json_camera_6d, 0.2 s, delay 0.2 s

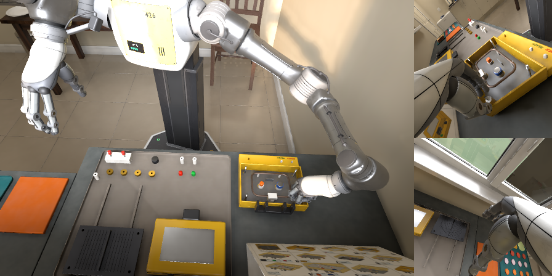R -318 -66 567, 0 64 77, -30 74 -61, 104, tips 9 -10 133, 25 112 135, 7 113 135, -11 113 131. L 322 199 833, 0 64 77, 99 12 -10, 22, tips 15 -31 134, 26 -69 136, 7 -69 136, -11 -44 70. Base. Camera 836, 0 -64 -77
{"right": {"position": [-0.318, -0.066, 0.567], "rotation": [0.953, 0.234, -0.195, -0.304, 0.736, -0.605], "gripper": 0.104, "thumb": [0.009, -0.010, 0.133], "index": [0.025, 0.112, 0.135], "middle": [0.007, 0.113, 0.135], "ring": [-0.011, 0.113, 0.131]}, "left": {"position": [0.322, 0.199, 0.833], "rotation": [0.152, -0.763, 0.629, 0.988, 0.116, -0.098], "gripper": 0.022, "thumb": [0.015, -0.031, 0.134], "index": [0.026, -0.069, 0.136], "middle": [0.007, -0.069, 0.136], "ring": [-0.011, -0.044, 0.070]}, "base": [0.000, 0.000, 0.000]}

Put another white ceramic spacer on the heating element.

{"right": {"position": [-0.318, -0.066, 0.567], "rotation": [0.953, 0.234, -0.194, -0.304, 0.736, -0.604], "gripper": 0.104, "thumb": [0.009, -0.010, 0.133], "index": [0.025, 0.112, 0.135], "middle": [0.007, 0.113, 0.135], "ring": [-0.011, 0.113, 0.131]}, "left": {"position": [0.319, 0.188, 0.821], "rotation": [0.161, -0.762, 0.627, 0.987, 0.123, -0.103], "gripper": 0.020, "thumb": [0.015, -0.032, 0.134], "index": [0.025, -0.069, 0.136], "middle": [0.007, -0.069, 0.136], "ring": [-0.011, -0.044, 0.070]}, "base": [0.000, 0.000, 0.000]}
